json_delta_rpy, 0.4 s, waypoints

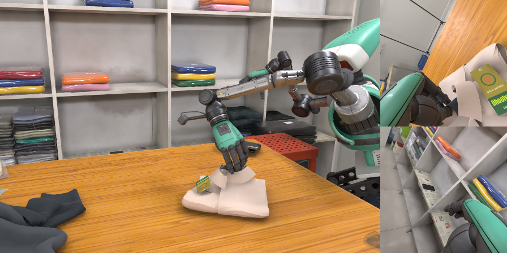R 561 -152 204, 20 -1 -98, 98 1 20, 96, tips 15 -12 123, 21 106 124, 4 106 125, -13 107 122, -28 104 102. L 432 539 99, -29 -18 -94, 54 -84 -1, 0, tips 16 -36 125, 21 -51 126, 4 -49 126, -13 -47 122, -27 -49 109. Camera 172 1434 484, 39 -88 -27, -91 -41 1

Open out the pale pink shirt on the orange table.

{"right": {"position": {"x": -0.3, "y": -0.1, "z": 0.2}}, "left": {"position": {"x": -0.5, "y": 21.0, "z": 12.6}, "rotation": {"roll": 0.2, "pitch": -1.6, "yaw": -2.5}, "thumb": {"thumb_x": 5.8, "thumb_y": -45.3, "thumb_z": -26.5}, "index": {"index_x": -4.1, "index_y": 27.1, "index_z": -14.4}, "middle": {"middle_x": 1.3, "middle_y": 13.9, "middle_z": -8.0}, "ring": {"ring_x": 0.0, "ring_y": 0.1, "ring_z": 0.0}, "little": {"little_x": -0.1, "little_y": 0.1, "little_z": 0.0}}}
